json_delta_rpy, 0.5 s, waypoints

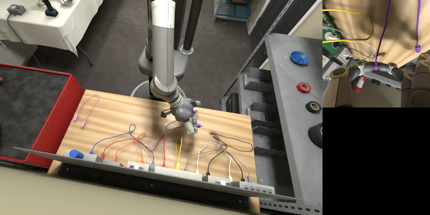R 450 312 969, 10 64 -77, -94 -19 -28, 6, tips 0 -16 157, 30 117 164, 0 13 159, -30 125 157. Base. Camera 760 216 1666, -45 -11 -89, -30 95 3

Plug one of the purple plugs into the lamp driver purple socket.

{"arm": {"position": {"x": 57.5, "y": 6.1, "z": 38.2}, "rotation": {"roll": 10.9, "pitch": 4.9, "yaw": -32.4}, "grip": 0.00, "thumb": {"thumb_x": 0.0, "thumb_y": 21.0, "thumb_z": -14.2}, "index": {"index_x": 0.0, "index_y": 2.2, "index_z": -1.3}, "middle": {"middle_x": 0.0, "middle_y": -32.5, "middle_z": -24.4}, "ring": {"ring_x": 0.0, "ring_y": 0.8, "ring_z": -0.6}}}
